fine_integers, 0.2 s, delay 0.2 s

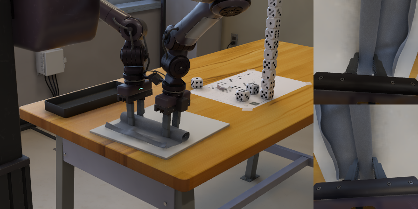R 449 -76 26, 0 5 -100, 100 -1 0, 30. L 449 64 24, -1 -5 -100, -100 1 1, 30. Base. Camera -675 -971 625, 72 61 -34, 65 -76 1
44851,-7596,2614,-21987,-21852,-547,3041,44864,6431,2414,21859,-21990,432,3023,0,0,0

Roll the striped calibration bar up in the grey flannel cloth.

45840,-7667,6222,-22027,-21850,-581,1779,45774,6419,6120,21857,-21985,410,1848,-1,4,-1
